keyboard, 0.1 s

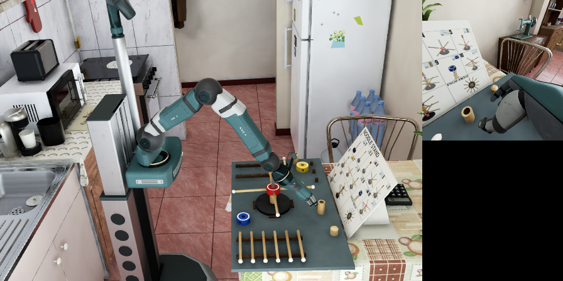R 311 1070 1357, 45 80 40, 45 19 -87, 27, tips 15 17 125, 15 76 125, 6 44 74. Base. Camera 1192, -4 50 87, 100 8 0

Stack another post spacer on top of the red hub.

> d5 f10 w3 k2 q3
